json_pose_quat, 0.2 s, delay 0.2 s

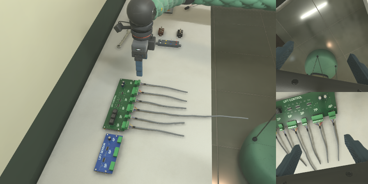R 778 -462 957, 0 0 -100, -71 -71 0, 87. L 733 154 993, 0 0 -100, 0 -100 0, 110. Camera 1154 99 1532, -36 -58 -73, -83 55 -2
{"right": {"position": [0.778, -0.462, 0.957], "rotation": [0.001, -0.924, 0.383, -0.001], "gripper": 0.087}, "left": {"position": [0.733, 0.154, 0.993], "rotation": [0.001, -1.000, 0.000, 0.001], "gripper": 0.110}}

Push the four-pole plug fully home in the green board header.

{"right": {"position": [0.778, -0.461, 0.957], "rotation": [0.001, -0.924, 0.382, 0.000], "gripper": 0.110}}
